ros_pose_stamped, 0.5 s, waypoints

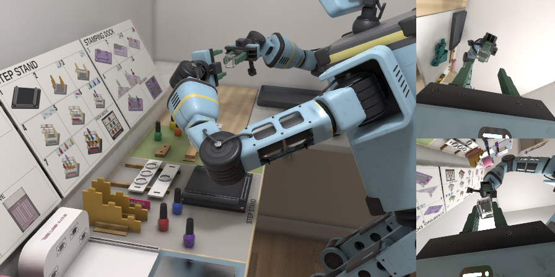R 526 -49 283, -5 99 -10, -99 -4 10, 28. L 521 45 292, 1 -100 0, 25 0 97, 59. Base. Camera -77 1273 622, 42 -82 -39, -88 -47 5
right_pose: {position: {x: 0.5262, y: -0.0493, z: 0.2828}, orientation: {x: -0.513, y: 0.537, z: 0.509, w: 0.435}}
right_gripper: {position: 0.0284}
left_pose: {position: {x: 0.5211, y: 0.0449, z: 0.2915}, orientation: {x: 0.702, y: 0.092, z: -0.088, w: 0.701}}
left_gripper: {position: 0.0585}
base: {forward: 0.0000, left: 0.0000, turn_left: 0.000}

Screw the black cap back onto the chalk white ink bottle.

right_pose: {position: {x: 0.5270, y: -0.0080, z: 0.2851}, orientation: {x: -0.425, y: 0.563, z: 0.564, w: 0.429}}
right_gripper: {position: 0.0227}
left_pose: {position: {x: 0.5219, y: 0.0447, z: 0.2917}, orientation: {x: 0.702, y: 0.093, z: -0.088, w: 0.701}}
